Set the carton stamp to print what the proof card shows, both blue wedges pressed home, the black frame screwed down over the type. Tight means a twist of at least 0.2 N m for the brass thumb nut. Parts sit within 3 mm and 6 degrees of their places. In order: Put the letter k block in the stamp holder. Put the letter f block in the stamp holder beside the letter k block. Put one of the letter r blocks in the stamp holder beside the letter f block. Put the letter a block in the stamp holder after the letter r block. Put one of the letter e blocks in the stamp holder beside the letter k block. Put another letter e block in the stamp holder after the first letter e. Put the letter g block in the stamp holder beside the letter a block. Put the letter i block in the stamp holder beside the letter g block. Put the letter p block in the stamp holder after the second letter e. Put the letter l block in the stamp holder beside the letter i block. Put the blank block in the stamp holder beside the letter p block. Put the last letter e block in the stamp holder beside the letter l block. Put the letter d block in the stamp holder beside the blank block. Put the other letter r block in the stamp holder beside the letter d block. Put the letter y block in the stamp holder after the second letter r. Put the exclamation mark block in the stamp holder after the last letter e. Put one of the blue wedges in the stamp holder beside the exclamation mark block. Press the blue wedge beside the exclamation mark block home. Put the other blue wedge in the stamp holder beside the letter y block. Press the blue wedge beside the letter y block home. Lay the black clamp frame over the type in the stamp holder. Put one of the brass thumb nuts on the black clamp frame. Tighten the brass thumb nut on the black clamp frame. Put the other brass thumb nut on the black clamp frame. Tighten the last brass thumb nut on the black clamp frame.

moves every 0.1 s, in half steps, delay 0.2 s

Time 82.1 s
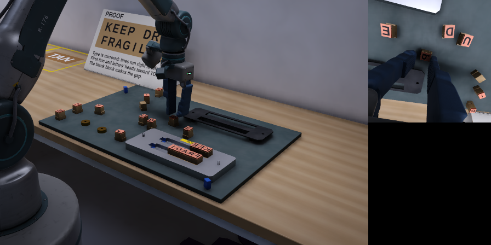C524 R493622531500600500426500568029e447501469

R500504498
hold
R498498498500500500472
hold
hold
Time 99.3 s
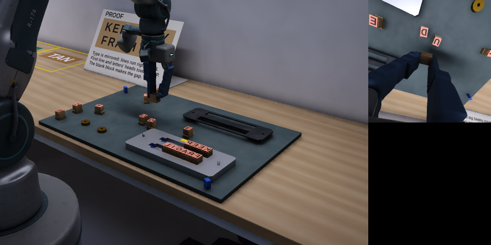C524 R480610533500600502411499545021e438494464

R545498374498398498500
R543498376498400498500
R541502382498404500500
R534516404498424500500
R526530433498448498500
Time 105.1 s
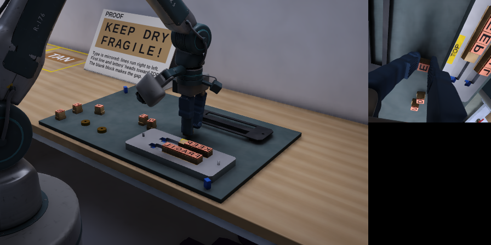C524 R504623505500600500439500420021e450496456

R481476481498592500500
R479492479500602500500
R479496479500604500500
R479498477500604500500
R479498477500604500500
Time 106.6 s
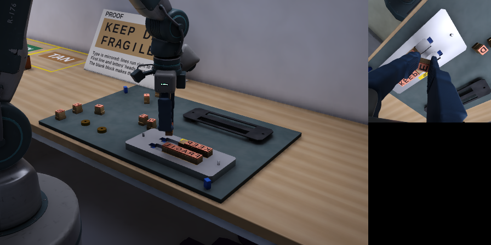C524 R489614489500600500515500599021e436486442

R492522492498538500500
R494526496500518500500
R498518498
R498504498
hold
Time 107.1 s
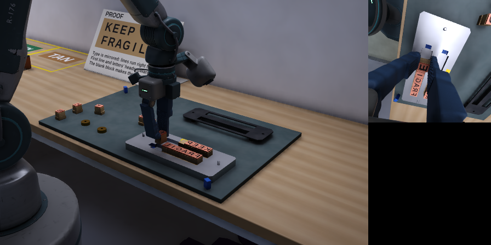C524 R487618487500600500561501579021e436486442

hold
R500506498
R502512498
R502514498
R500512498500502500500
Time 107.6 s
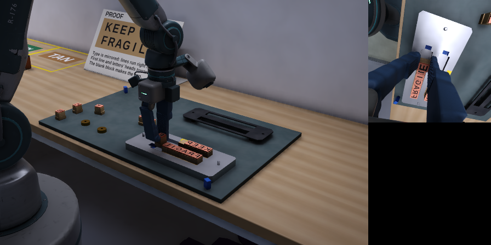C524 R487620486500600500561500579021e437487443

R500512496
R500510496
R498506498
hold
hold
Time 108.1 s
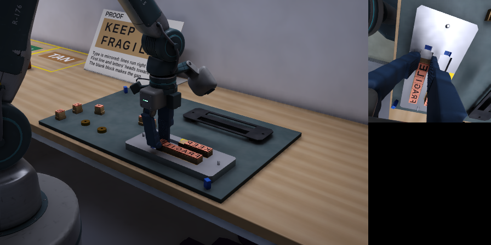C524 R487624486500600500562500579021e440488445

R498498498
R498498498500500500510
R498498498500500500508
hold
hold
hold
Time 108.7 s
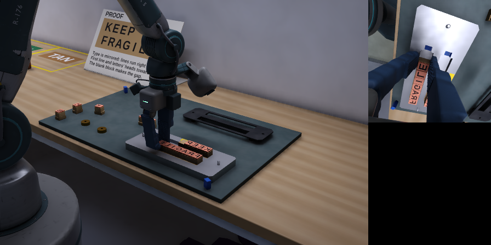C524 R487624486500600500562500579031e440488445

R498496500
R498494502
R500480504
R498466508500498500500
R492456538500492498500
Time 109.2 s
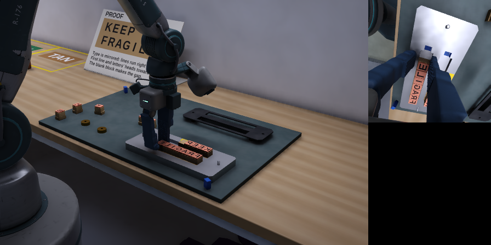C524 R487623486500600500562500579029e440488445

R484458573500486498500
R476476603500482500500
R473494615500480502500
R473506617502480502500
R476512605502482500500
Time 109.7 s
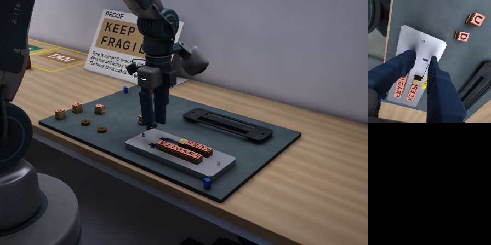C524 R484615503500600499553500585029e436488448

R482518575502488500500
R487520543
R495512518
hold
hold
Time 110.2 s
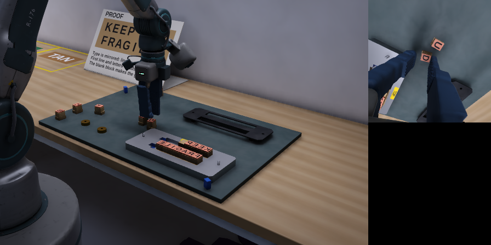C524 R479619524500600499543501590029e439494463

hold
hold
R500510498
R500522498
R500530498
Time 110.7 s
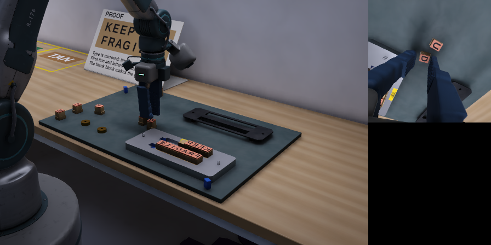C524 R479620525500600500543500590029e439494463

R500526498
R498516498
R498504498
hold
hold
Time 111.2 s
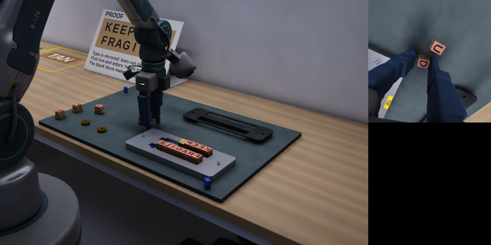C524 R479626525500600500543500590029e441497466

R498498498500500500472
hold
hold
R500498498
hold
